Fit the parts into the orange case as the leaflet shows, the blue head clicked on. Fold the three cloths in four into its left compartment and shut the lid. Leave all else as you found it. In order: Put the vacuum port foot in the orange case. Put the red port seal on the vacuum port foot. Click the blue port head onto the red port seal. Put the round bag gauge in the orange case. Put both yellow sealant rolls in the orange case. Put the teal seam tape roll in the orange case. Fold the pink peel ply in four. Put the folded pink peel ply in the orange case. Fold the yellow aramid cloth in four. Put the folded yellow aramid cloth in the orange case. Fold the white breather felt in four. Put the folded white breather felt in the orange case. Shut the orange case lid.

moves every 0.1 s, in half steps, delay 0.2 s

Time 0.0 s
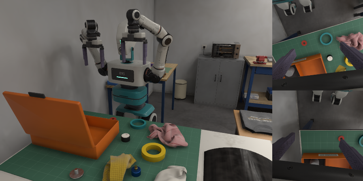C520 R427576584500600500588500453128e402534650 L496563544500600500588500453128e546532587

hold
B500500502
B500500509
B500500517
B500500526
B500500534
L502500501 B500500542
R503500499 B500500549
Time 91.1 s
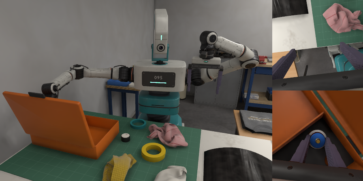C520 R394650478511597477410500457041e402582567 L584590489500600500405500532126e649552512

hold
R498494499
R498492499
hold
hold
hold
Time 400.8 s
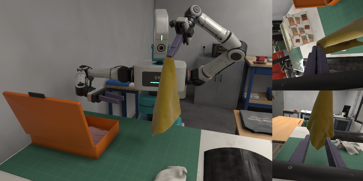C520 R479604499591509459459500409044e404590600 L536540467453567443536574557003e628541506

hold
hold
hold
hold
hold
hold
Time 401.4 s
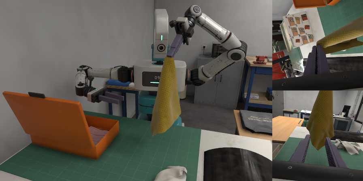C520 R479604499591509459459500409044e404590600 L536540467453567443536574557003e628541506

hold
hold
hold
hold
hold
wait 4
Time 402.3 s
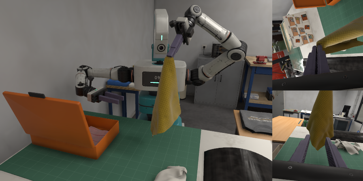C520 R479604499591509459459500409044e404590600 L536540467453567443536574557003e628541506

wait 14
L500500500503496503500
L500500500506490508500
L500500500509484512500
L500498500511482512500
L501498498512480513500e501490509
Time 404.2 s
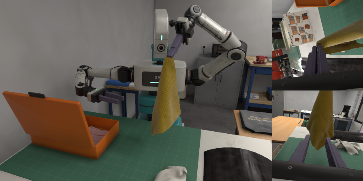C520 R479604499591509459459500409044e404590600 L536541467453567443530573561003e628541506

L501500498512480515500
L503500499512480515500
L503500499512480515500
L500500500512480515500
L500500500510480514500
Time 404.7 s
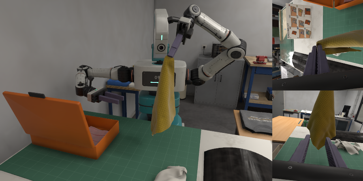C520 R479604499591509459459500409044e404590600 L536540467455568442508568573003e628539507

L501500498511480512500
L501500498512480513500
L501500498512480515500
L500500500512480515500
L500500500512480515500
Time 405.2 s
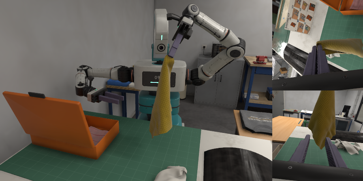C520 R479604499591509459459500409044e404590600 L536540467458568441484559579003e627537508

L500500500512480513500
L501500498512480513500
L501498498512480515500
L502498501512478515500
L502500501512478515500
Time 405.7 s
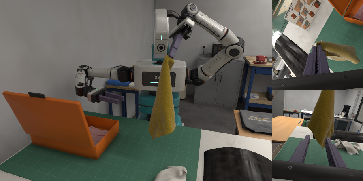C520 R479604499591509459459500409044e404590600 L536540466460570441462546580003e625536509

L500500500510480514500
L501500498511480512500
L501500498512480513500
L500500500512480515500
L500500500512480515500
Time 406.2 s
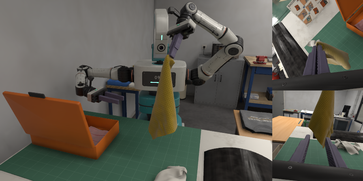C520 R479604499591509459459500409044e404590600 L537540466463571441441531574003e624535509

L500500500512480515500
L500500500512480515500
L503500499512480515500
L503500499512480513500
L500500500511480512500
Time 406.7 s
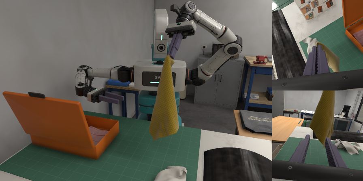C520 R479604499591509459459500409044e404590600 L537540466463573442424513564003e623534510

L498500499507484511500
L500500500506490508500
hold
hold
hold
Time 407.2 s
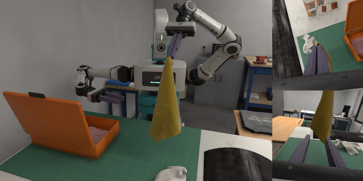C520 R479604499591509459459500409044e404590600 L537540466465574443415500553003e622533510

hold
hold
hold
hold
hold
hold
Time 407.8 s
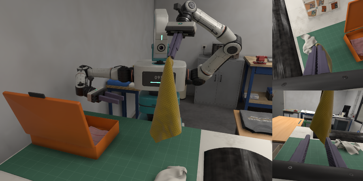C520 R479604499591509459459500409044e404590600 L537540466464574443415500553003e623533510

hold
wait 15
L501500498500494500500
L504500495500486500500e492488512
L505500493500480500500
L505500491500478500500
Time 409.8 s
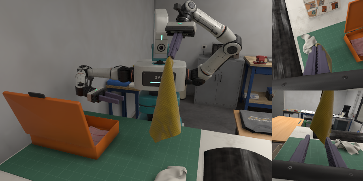C520 R479604499591509459459500409044e404590600 L537540466465574442414500551003e622533510

L508500490500476500500
L508500490500476500500
L507500492500476500500
L507500492500474500500
L509500493500474500500
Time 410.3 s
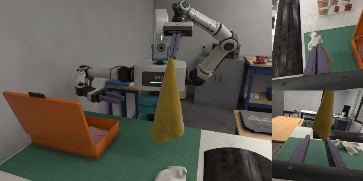C520 R479604499591509459459500409044e404590600 L539540464478574437405500532003e618529513

L509502493500476500500
L507502492500476500500
L507500492498476499500
L506500494498476499500
L508502494501476498500
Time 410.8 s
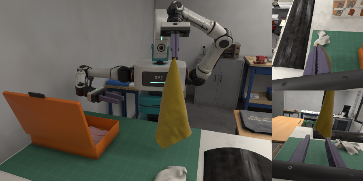C520 R479604499591509459459500409044e404590600 L541541461494575434400500509003e611526515

L507500492500476500500
L507500492500476500500
L508500494500476500500
L508502494500474500500
L506502494500474500500
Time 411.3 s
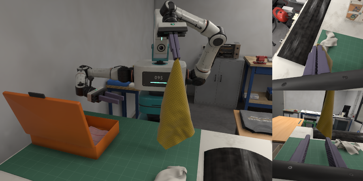C520 R479604499591509459459500409044e404590600 L543541459509574434401500486003e603524517

L506500494500476500500
L508500494500476500500e468492514
L508502494498476499500e465488522
L506500496498476499500e463494515
L506500496500476500500
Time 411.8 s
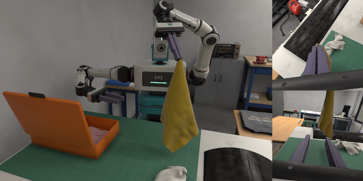C520 R479604499591509459459500409044e404590600 L545541458525575438407500463003e594523519

L508502496500476500500
L506502496501478498500e462504506
L506500496501482498500
L503498499500486500500
L503500499e487500506
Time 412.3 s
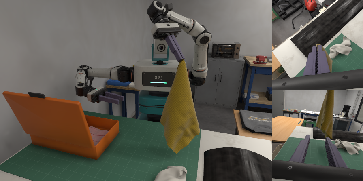C520 R479604499591509459459500409044e404590600 L547542456539575446418500443003e584523521

hold
hold
hold
hold
hold
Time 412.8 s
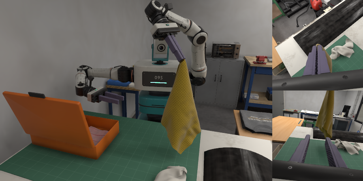C520 R479604499591509459459500409044e404590600 L548541456542575448422500438003e580523522

hold
hold
hold
hold
hold
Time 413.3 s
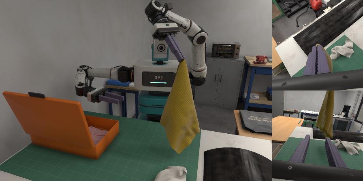C520 R479604499591509459459500409044e404590600 L548541456542575448422500438003e580523522

hold
hold
hold
hold
hold
hold
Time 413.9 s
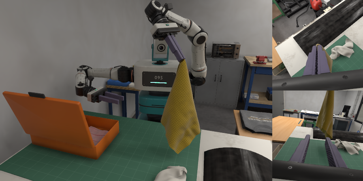C520 R479604499591509459459500409044e404590600 L548541456542575448422500438003e580523522

hold
hold
hold
hold
hold
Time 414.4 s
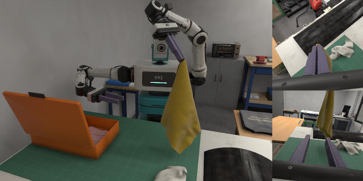C520 R479604499591509459459500409044e404590600 L548541456542575448422500438003e580523522

hold
R520504492
R540510482
R560516474501498498500
R573518466501498498497
R578520464500498500500
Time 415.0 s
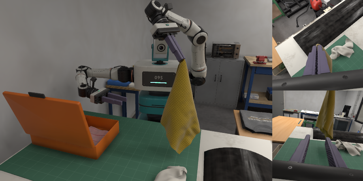C520 R484605496591508459459500409044e403590597 L548541456542575448422500438003e580523522

R580520467500498500500
R580520467500498500500e500502409
R576518465498498499500e507504409
R559516472498498499500e508506429
R540512482
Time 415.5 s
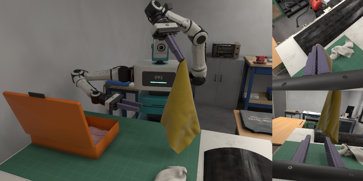C520 R506611486592507462462500407041e401591574 L548541456542575448422500438003e581522522

R520506490
hold
hold
hold
hold
hold
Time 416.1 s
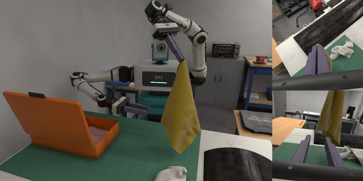C520 R514613483593507463463500407041e402593563 L548541456542575448422500438003e581523522

hold
hold
hold
hold
hold
hold
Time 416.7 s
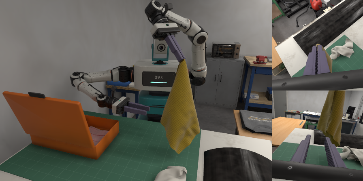C520 R514613483593507463463500407041e402593563 L548541456542575448422500438003e581523522

hold
R504500499503504503500
R511500500507512509497
R516500497510518514500
R520500498509520518500
R520498498509522518500
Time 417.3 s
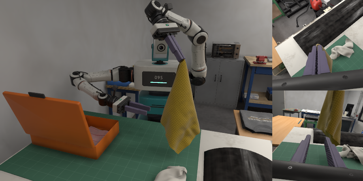C520 R515613483591511459459501409041e402591563 L547541456542575448422500438003e581523522

R516498497511522517500
R513500498510518514500
R509500499504514512500
R503500499502508507500
hold
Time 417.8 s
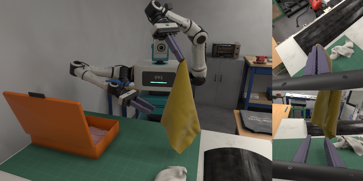C520 R520612482578528445442501419038e406572558 L548541456542575448422500438003e580523522

hold
R502500501
hold
hold
hold
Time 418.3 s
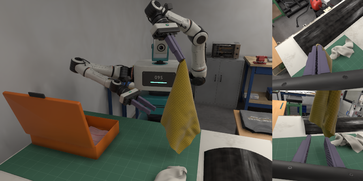C520 R520613482575531442439500421038e407568556 L548541456542575448422500438003e581523522

hold
R506500494499494497497
R512502485498488493500
R517504476495482490500
R521504471494478487500
R521504471494476487500
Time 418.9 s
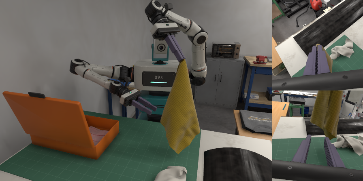C520 R522613481579529445443501418038e407571554 L548541456542575448422500438003e581523522

R521504471494476487497
R519502471493478485500
R521502471493478485500
R521504471495478485500
R520504473494478487500
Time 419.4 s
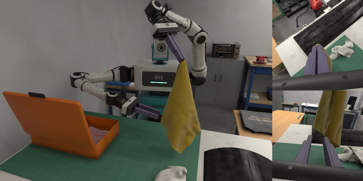C520 R527614473592516463463502407032e408591545 L548541456542575448422500438003e581523522

R516502478495482490500
R509500486496490492500
R505500493498496495500
hold
hold
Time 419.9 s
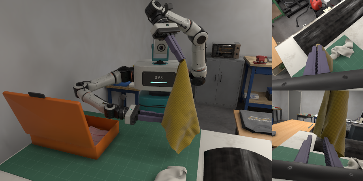C520 R532614466598504480480500402032e415602535 L548541456542575448422500438003e581523522

hold
hold
hold
hold
hold
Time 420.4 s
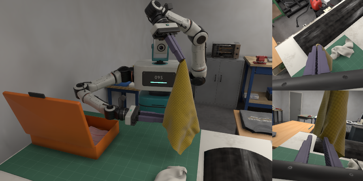C520 R532615466598503480480500402032e416603534 L548541456542575448422500438003e581523522

hold
hold
hold
hold
hold
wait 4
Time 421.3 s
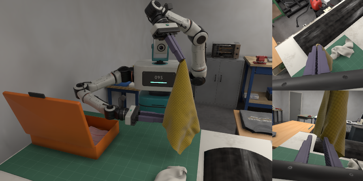C520 R532615466598503480480500402032e416603535 L548541456542575448422500438003e581523522

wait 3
R504500499
R511500498
R518502496
R523502495
R524500493
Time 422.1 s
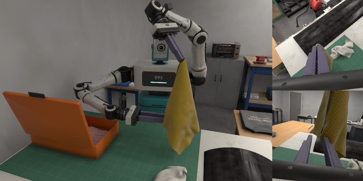C520 R533615466598503480480500402032e416603534 L548541456542575448422500438003e581523522

R524500493
R524500493
R523502495501500503500
R518502496
R511500498
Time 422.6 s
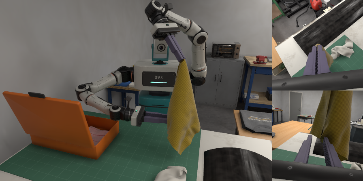C520 R540615464598503480480500402032e420604529 L548541456542575448422500438003e581523522

hold
hold
hold
R501500498
hold
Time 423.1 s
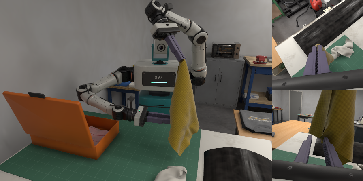C520 R542615464598504480480500402032e422603528 L548541456542575448422500438003e581523522

hold
hold
hold
hold
hold
hold
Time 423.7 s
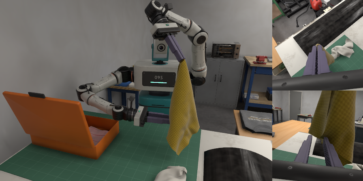C520 R543615463598504480480500402032e422603527 L548541456542575448422500438003e581523522

hold
hold
hold
hold
hold
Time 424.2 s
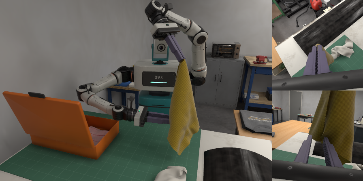C520 R543615463598504480480500402032e422603527 L548541456542575448422500438003e581523522

hold
hold
hold
hold
hold
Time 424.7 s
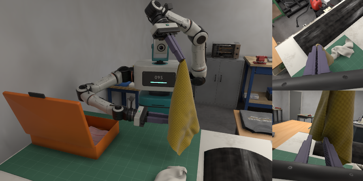C520 R542615463598504480480500402032e422603527 L548541456542575448422500438003e581523522

hold
hold
hold
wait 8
R475498506501502498500
R447498511501502498504
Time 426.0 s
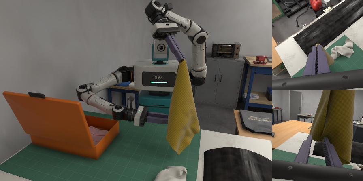C520 R542615463598504480480500402032e422603527 L548541456542575448422500438003e581523522

R431498514e463492544
R433498517498500499500e465488545 L500500500501504498500
R449496514500502500500 L503500499505512491500
R468496512501504503500 L502500501509518486500
R479498512501506503500 L500502500510520484500
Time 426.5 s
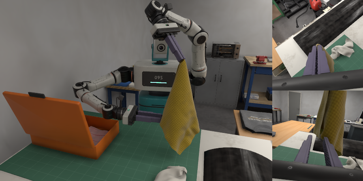C520 R528614467598504479479500402034e414602537 L548541456542574448420502440003e581523522

R480498510499506502500 L500500500510520482500
R480498510499506502500 L500500500512520483500
R480496510501506503500 L500500500512520485500
R480496510501506503500 L500500500512520485500
R483498511501504503500 L500500500512520485500
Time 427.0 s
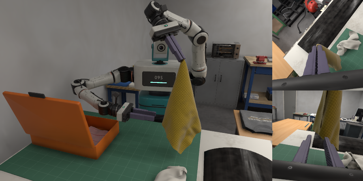C520 R521614470596506473473500404036e409600545 L548542456543573447412521457002e581523521

R486498510501504503500 L500500500510520482500
R487498508501506503500 L500500500510520482500e497498508
R486496510501506503500 L500500500512520485500
R488496511501506503503 L500500500512520485500
R490498509501506503500 L500500500512520485500
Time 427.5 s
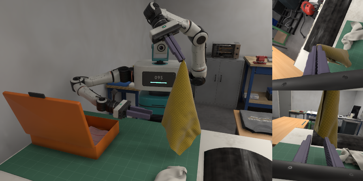C520 R517613472594508468468501405036e406598551 L548542456544572447410538478003e580523521

R492498512501506503500 L500500500512520485500
R493496513501506503500 L500500500510520484500
R493494513501506503500 L500500500510520482500
R495496513501506503500 L500498500512520483500
R497496514499506502500 L500500500512520485500
